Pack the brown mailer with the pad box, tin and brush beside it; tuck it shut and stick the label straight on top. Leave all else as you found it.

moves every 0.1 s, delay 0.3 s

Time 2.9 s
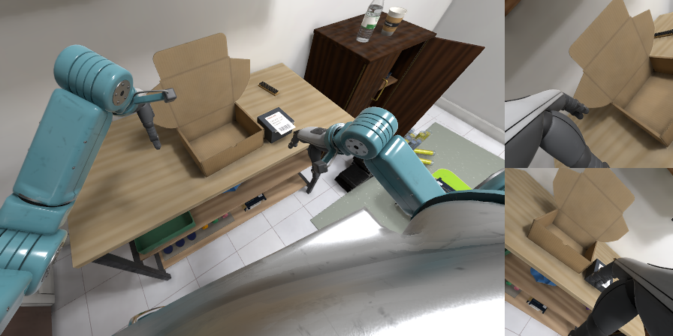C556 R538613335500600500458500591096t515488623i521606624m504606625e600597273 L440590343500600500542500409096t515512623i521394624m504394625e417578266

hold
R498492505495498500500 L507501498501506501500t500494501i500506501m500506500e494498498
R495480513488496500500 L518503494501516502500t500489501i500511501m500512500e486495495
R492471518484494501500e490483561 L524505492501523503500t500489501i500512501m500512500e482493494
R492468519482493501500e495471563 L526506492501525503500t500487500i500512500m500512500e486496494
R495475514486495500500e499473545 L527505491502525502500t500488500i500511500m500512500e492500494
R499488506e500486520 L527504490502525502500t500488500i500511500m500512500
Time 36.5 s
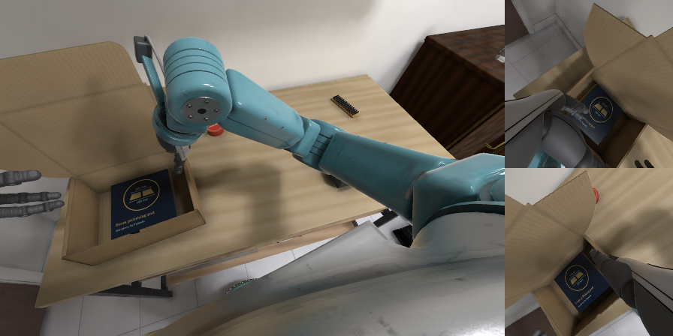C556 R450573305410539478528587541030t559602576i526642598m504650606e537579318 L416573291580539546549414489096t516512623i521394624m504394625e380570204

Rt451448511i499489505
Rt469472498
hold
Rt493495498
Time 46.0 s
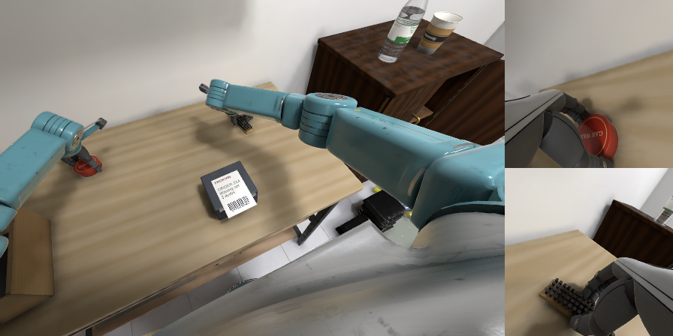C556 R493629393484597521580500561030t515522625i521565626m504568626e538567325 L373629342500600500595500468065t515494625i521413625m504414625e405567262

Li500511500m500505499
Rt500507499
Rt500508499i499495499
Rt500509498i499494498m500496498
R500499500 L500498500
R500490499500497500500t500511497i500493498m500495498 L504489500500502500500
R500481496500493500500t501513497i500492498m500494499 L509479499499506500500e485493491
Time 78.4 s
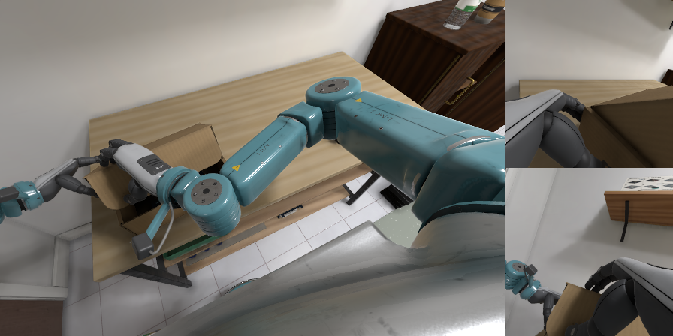C556 R439582301426567510457442569063t516508624i521585625m505586625e540563328 L407615322580558517521499402085t515503624i521403625m504403625e384576221

R495515508502501502500t498501500e501507497 L501500499
R497516505503501502500
R499516501503500501500t497502500 Li500502501
R500516499503500501500m501500500
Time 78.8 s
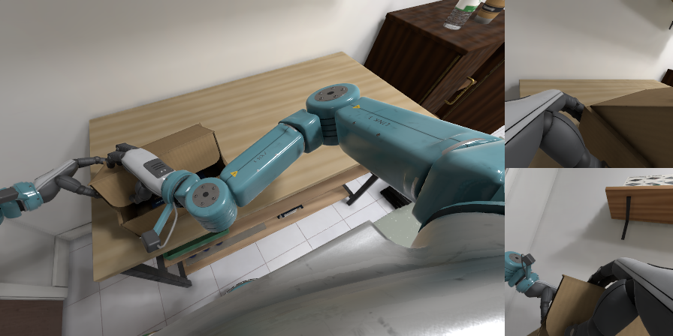C556 R437589305425565512458439568064t516507624i521585625m504585625e541566327 L407615322580558517521499402086t515503624i521402625m504403625e384576220

R502516498502500502500 Li500503501
R502515497502500502500t497503500
R501510498 Li500504500
Rt497504500
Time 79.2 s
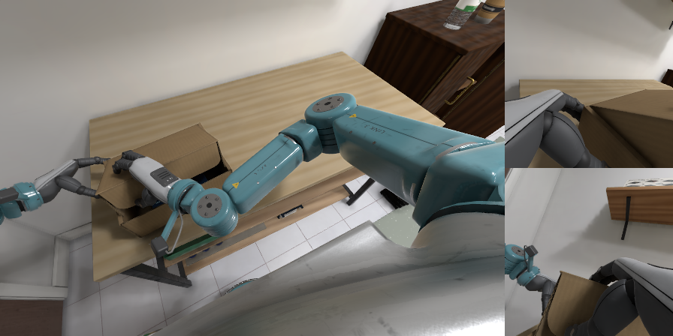C556 R437595305424563514459436565064t516507624i521585625m504586625e542570325 L407615321580558517521499402086t515503624i521402625m504403625e384576220

Rt498503500i500498500m499499500
Rt500507500i500495500m499497500
Rm500497500 Li501504501
R501501499495501496500t500502500i500499500m500499500e498494503
R502501497490501493500t500499500i500502500m501500500
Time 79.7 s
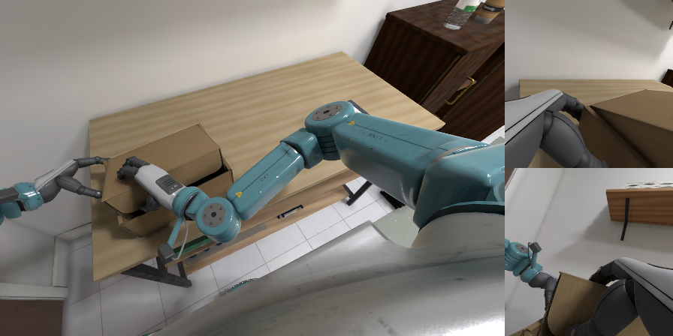C556 R438598304423561515460434564065t515507624i521585625m504588625e543573323 L407615321580558517521499402086t515503624i521402625m504403625e384576220

R503500495487500491500t500497500i500503500m500501500 Li500505501
R504500494486500491500t500498500i500503500m500501500
R504502493486500491500t500499500i500503500m499500500e499491504
R504505493485500490500e498491504
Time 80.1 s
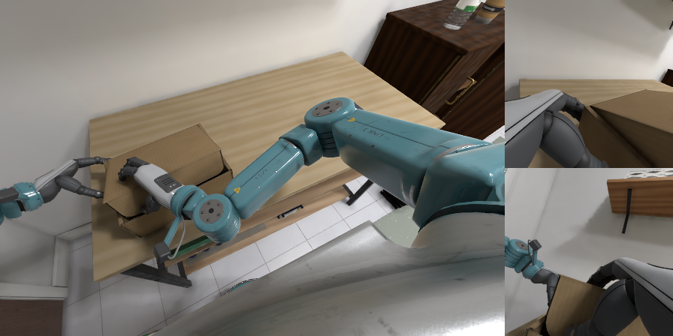C556 R439598302427567510457443570069t515505624i522586625m505591625e542572324 L407615321580558517521499402085t515503624i521403625m504403625e384576220

R503507494485499490500m499495501e499493504
R502512495485499491500m499491501e500495503
R501511497487500493500m499491501 Li500503501
R501512497490500494500m499490500
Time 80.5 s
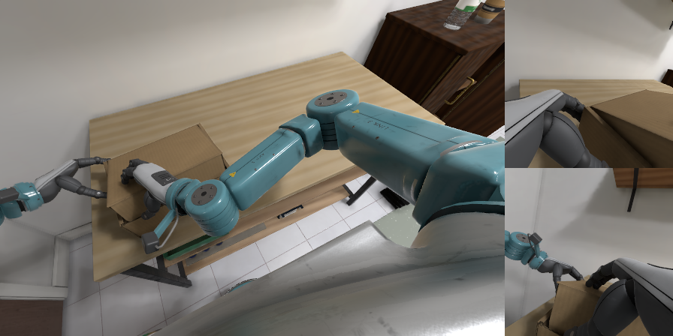C556 R441599300436577495451464579076t515503624i522590625m505598625e542568326 L407615322580558517521499402085t515503624i521404625m504403625e384576220

R501512498493500495500m499491500
R500511500495500497500m499492500
R500507500
R501504500499500499500 Li500502500
